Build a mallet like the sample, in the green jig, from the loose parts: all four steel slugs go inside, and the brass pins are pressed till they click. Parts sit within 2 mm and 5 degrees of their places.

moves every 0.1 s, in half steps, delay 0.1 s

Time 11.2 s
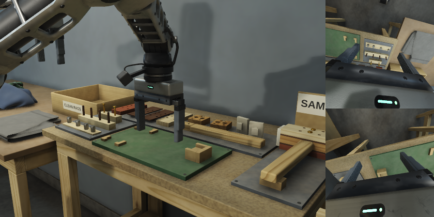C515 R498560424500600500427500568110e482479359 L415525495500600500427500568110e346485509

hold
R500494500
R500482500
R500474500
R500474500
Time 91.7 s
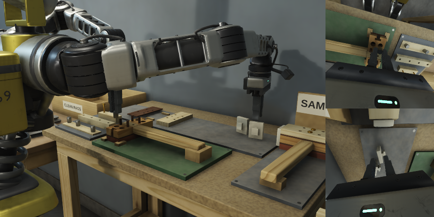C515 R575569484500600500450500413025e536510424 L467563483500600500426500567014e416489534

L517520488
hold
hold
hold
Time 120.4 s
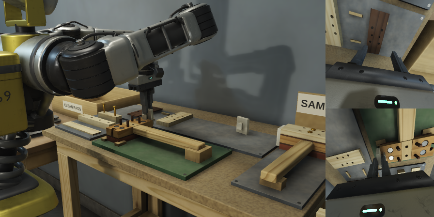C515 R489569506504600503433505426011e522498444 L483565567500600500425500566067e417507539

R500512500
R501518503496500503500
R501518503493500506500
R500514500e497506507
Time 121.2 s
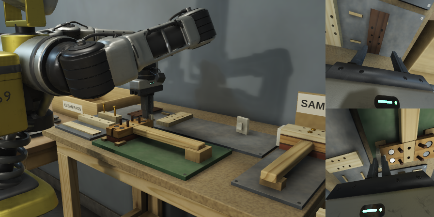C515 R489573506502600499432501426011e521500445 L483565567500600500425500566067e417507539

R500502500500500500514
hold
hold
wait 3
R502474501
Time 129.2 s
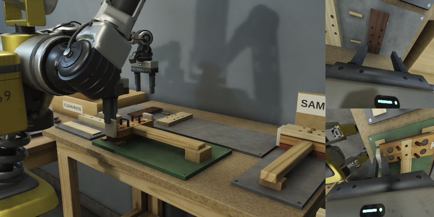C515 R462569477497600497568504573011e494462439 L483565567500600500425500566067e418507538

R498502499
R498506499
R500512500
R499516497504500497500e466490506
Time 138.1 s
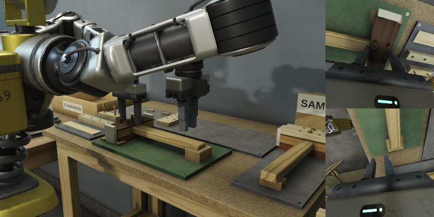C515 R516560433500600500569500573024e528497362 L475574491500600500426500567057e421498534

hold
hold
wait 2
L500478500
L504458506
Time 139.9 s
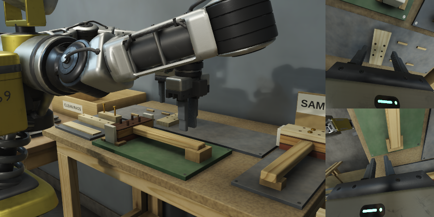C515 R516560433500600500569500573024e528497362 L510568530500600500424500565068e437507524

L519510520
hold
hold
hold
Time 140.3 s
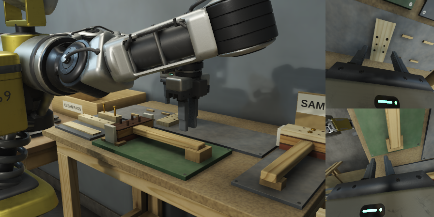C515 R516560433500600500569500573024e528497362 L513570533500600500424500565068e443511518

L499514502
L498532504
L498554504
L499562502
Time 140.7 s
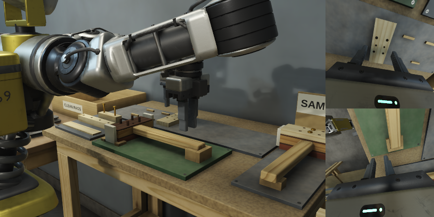C515 R516560433500600500569500573024e528497362 L513574534500600501424500565068e443513518

L500554500
L500538500
L500520500
hold
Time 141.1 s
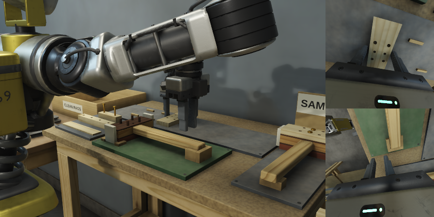C515 R516560433500600500569500573024e528497362 L513585534500600500424500565068e443519518

hold
hold
L500500500500500500460
L500500500500500500460
L500500500500500500460
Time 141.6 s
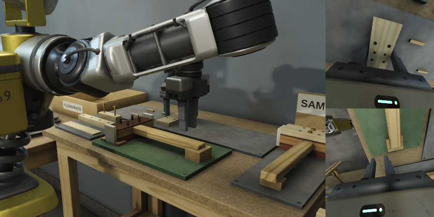C515 R516560433500600500569500573024e528497362 L513585534500600501424500565057e443519518

L500500500500500500490
L497488496500500500490
L494466493500500500490
L485442484
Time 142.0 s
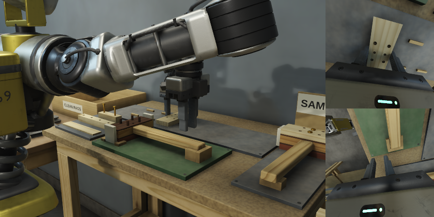C515 R516560433500600500569500573024e528497362 L513583533500600501424500565058e443519518

L471424468
L457424451
L447438439
L438460431e447450532
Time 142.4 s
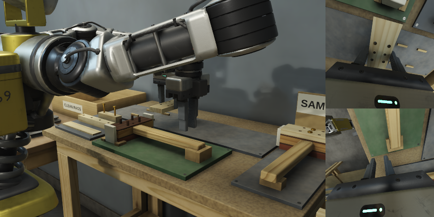C515 R516560433500600500569500573024e528497362 L506569526501600501424500565058e435507526

L432480424497502501500e452458526
L430494418
L428498417499502502500
L430500418500502500500
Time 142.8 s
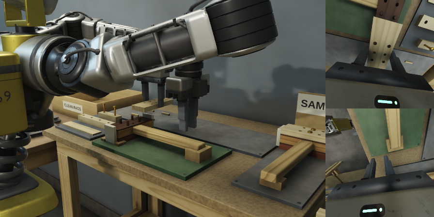C515 R516560433500600500569500573024e528497362 L491565510501600501425500566058e425498532

L429500420
L439502429
L453502445499502502500
L472502467e497488496
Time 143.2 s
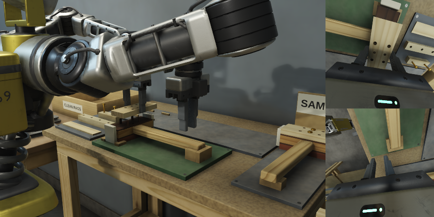C515 R516560433500600500569500573024e528497362 L477565494501600501425500567058e419494534

L487502485
L497500496
hold
hold
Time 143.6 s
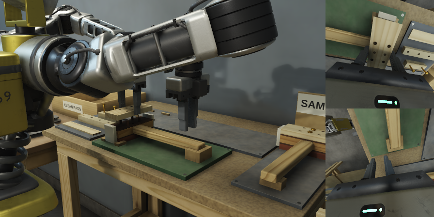C515 R516560433500600500569500573024e528497362 L475565491500600501426500567058e419493533

L500506500
L500514500500502500500
L500516500
L502512501
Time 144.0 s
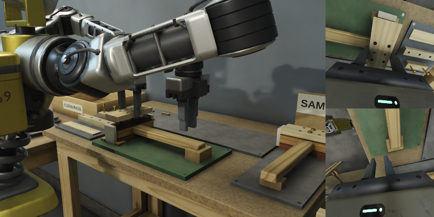C515 R516560433500600500569500573024e528497362 L475566491500600501426500567058e419494534

L500512500
L500512500
hold
hold
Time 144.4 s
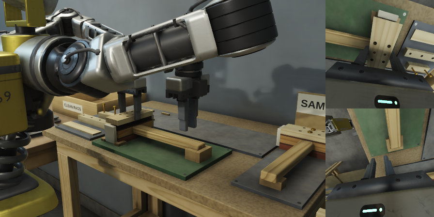C515 R516560433500600500569500573024e528497362 L475569491500600501426500568058e420495534

hold
L500506500
L500514500
L500516500
L500512500
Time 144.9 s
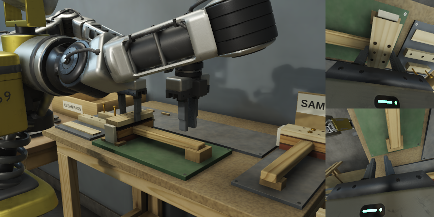C515 R516560433500600500569500573024e528497362 L475571491500600501426500568058e421496534

L500508500
hold
hold
L500500500501500498510
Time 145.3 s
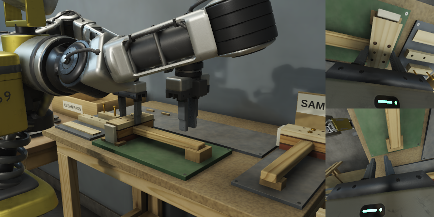C515 R516560433500600500569500573024e528497362 L475573491500600501426500568058e421497534

hold
hold
hold
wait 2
L499478502
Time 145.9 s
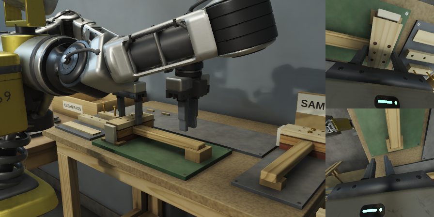C515 R516560433500600500569500573024e528497362 L475573491501600501426500568068e421497534

L495456506
L479452534
L459464567
L448476586499500502500e413494534
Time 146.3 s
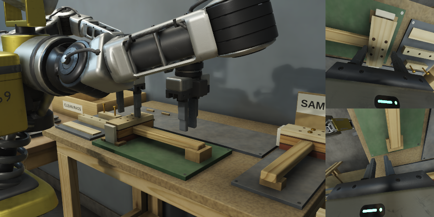C515 R516560433500600501569500573024e528497362 L473566494501600501426500568068e416494535

L446484592e411498529
L448492591e411506524
L447500592500498500500e416512518
L447504592e418518514
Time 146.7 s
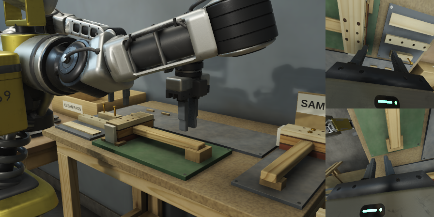C515 R516560433500600500569500573024e528497362 L462562513501600500426500568068e397494542

L446508590e424522511
L447516588e433524506
L451518585
L459518569
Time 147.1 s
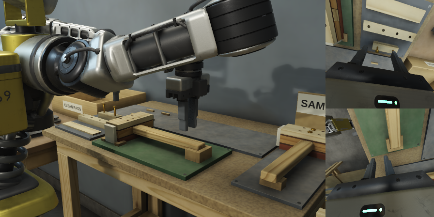C515 R516560433500600501569499573024e528497362 L451564533501600500426500567068e381498545

L471514548
L486508524
L496502509
hold
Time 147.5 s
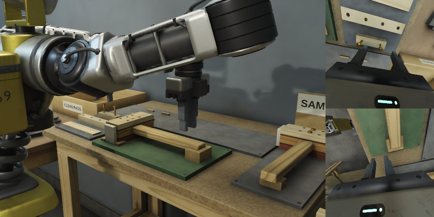C515 R516560433500600500569500573024e528497362 L445567543501600500426500567068e373502545

hold
L501510498499500502460
L501518498499500502460
L500522500500500500460
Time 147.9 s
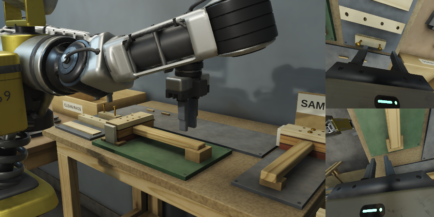C515 R516560433500600500569500573024e528497362 L445568544500600500426500567050e373502545

L500520500501500498490
hold
L500504500
hold
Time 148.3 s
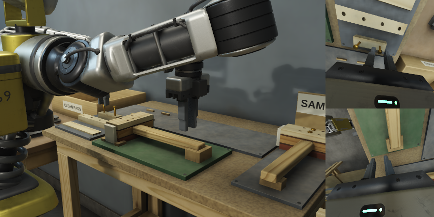C515 R516560433500600500569500573024e528497362 L445571544500600500426500567025e373504545

hold
L500500500500500500475
hold
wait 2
L500486500
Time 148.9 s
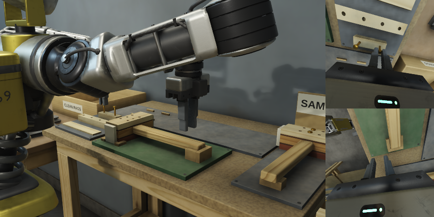C515 R516560433500600500569500573024e528497362 L445571544500600500426500567011e373504545

L500462500
L506438492
L515420474e512462493
L528426449e530456492
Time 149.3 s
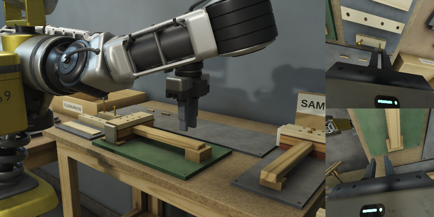C515 R516560433500600500569500573024e528497362 L445566543501600500426500567010e373501545

L541450427e547462494
L549476410499500502500e562470494
L552486403e572472492
L553490401e577474488
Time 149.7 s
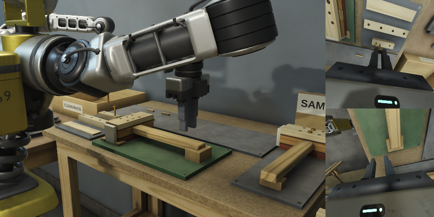C515 R516560433500600500569500573024e528497362 L453553529500600501426500567010e382493543

L552494403e582476481
L552498403e584478476
L554500404e587482470
L547506414e578488471
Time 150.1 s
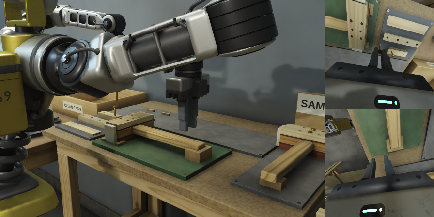C515 R516560433500600500569500573024e528497362 L464551508500600501426499567010e400488539

L535508435e558494475
L521506459
hold
L502500496
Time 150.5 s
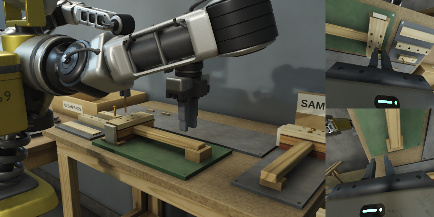C515 R516560433500600500569500573024e528497362 L472552493500600500426500567010e413486533

hold
hold
L503508504
L504514506
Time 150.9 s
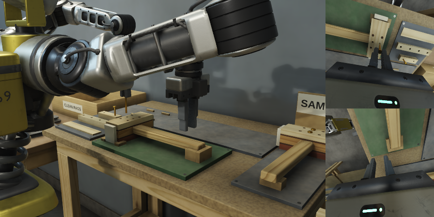C515 R516560433500600500569500573024e528497362 L472553493500600500426500567010e413486533

L503516504
L502512501
L500512500
L500512500
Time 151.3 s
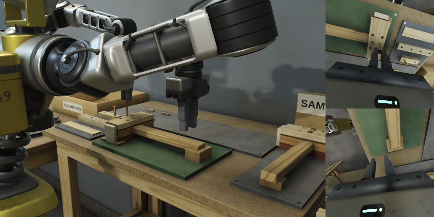C515 R516560433500600500569500573024e528497362 L473556494500600500426500567010e414487534

hold
hold
hold
L500510500
L498518499
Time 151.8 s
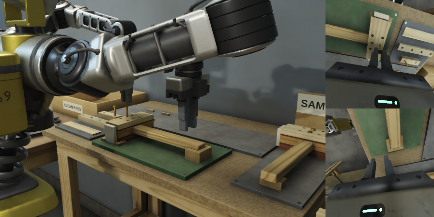C515 R516560433500600500569500573024e528497362 L473557494500600500426500567010e414488534

L498520499
L500516500
L500516500
L500514500
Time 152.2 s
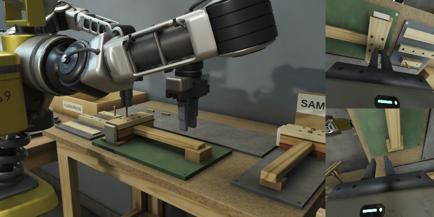C515 R516560433500600500569500573024e528497362 L472560494500600500426500567010e415490534

hold
hold
hold
L500506500500500500515
hold
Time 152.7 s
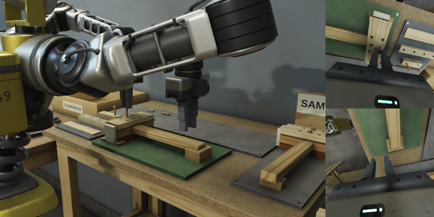C515 R516560433500600500569500573024e528497362 L472562494500600500426500567010e415490534

hold
hold
L500492500
L500480500
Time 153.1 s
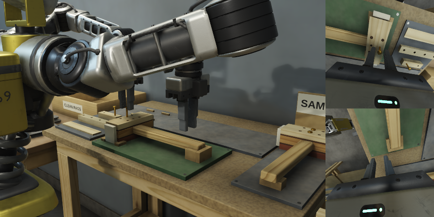C515 R516560433500600500569500573024e528497362 L472562493500600500426500567025e416491534

L502476501
hold
L500498500
hold
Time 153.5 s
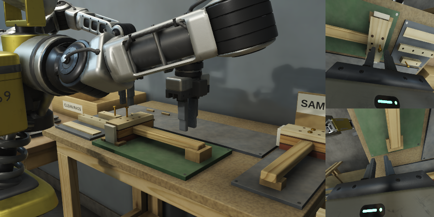C515 R516560433500600500569500573024e528497362 L473559494500600500426500567025e415489534

hold
L500500500500500500475
hold
hold
hold
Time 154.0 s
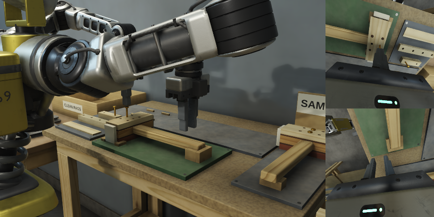C515 R516560433500600500569500573024e528497362 L472559494500600500426500567000e415489534

L500506500
L500516500
L500524500
L500526500e506506501
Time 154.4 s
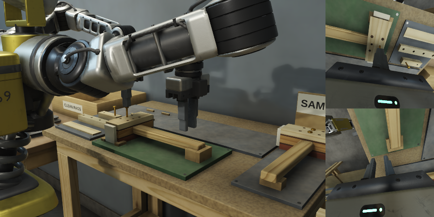C515 R516560433500600500569500573024e528497362 L473561494500600500426500567000e415490534

L500530500e506506501
L499534502
L497542501
L499540502
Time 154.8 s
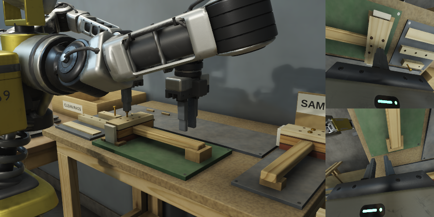C515 R516560433500600501569499573024e528497362 L473565494500600500426500567000e416491534

L500540500
L500540500
L500534500
hold
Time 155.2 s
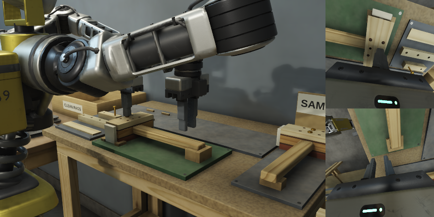C515 R516560433500600501569499573024e528497362 L473568494501600501426500567000e417493535

hold
L499498502499500502525
L498468504
L495458520498500499500
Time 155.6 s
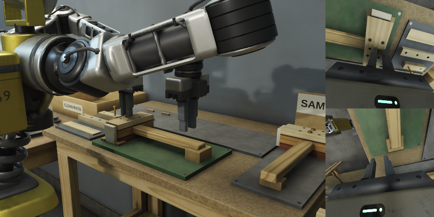C515 R516560433500600500569500573024e528497362 L472567494500600501426499567025e417493535

L483472541
L473490567e442498524
L466496586e431502525
L463500593
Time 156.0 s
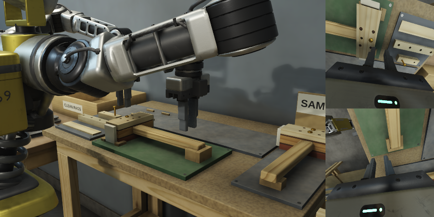C515 R516560433500600500569500573024e528497362 L468562504500600500426500567025e409491538

L460506594
L463514593
L465520588
L471520570
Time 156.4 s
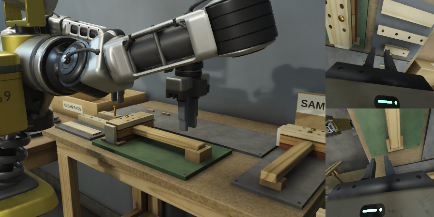C515 R516560433500600500569500573024e528497362 L460564524500600500426500567025e394495543

L480516548
L489508524
hold
L502500501
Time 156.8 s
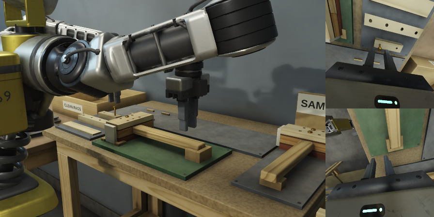C515 R516560433500600500569500573024e528497362 L457567533500600500426500567025e387499545

hold
L500502500
L500510500e503496499
L501520498
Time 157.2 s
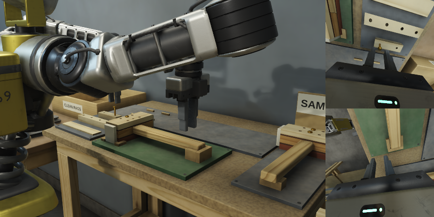C515 R516560433500600500569500573024e528497362 L457567533500600500426500567025e387499545

L501522498
L500520500
L500512500
hold
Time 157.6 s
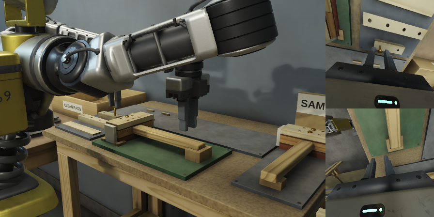C515 R516560433500600500569500573024e528497362 L457571533500600500426500567025e388499545

hold
hold
L500500500500500500475
hold
hold
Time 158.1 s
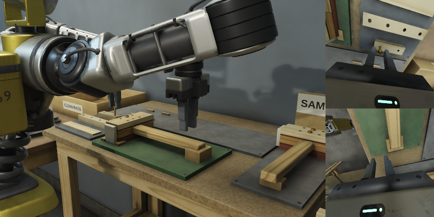C515 R516560433500600500569500573024e528497362 L457571533500600500426500567012e388500545

hold
L500486500
L500460500
L506438487
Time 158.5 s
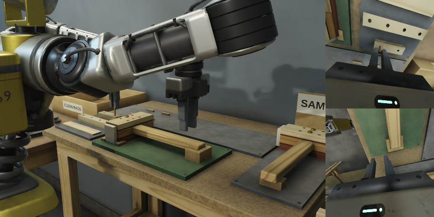C515 R516560433500600500569500573024e528497362 L457571533500600500426500567011e388499545

L517428464
L530434437
L540452415e556460480
L546470402e569462475
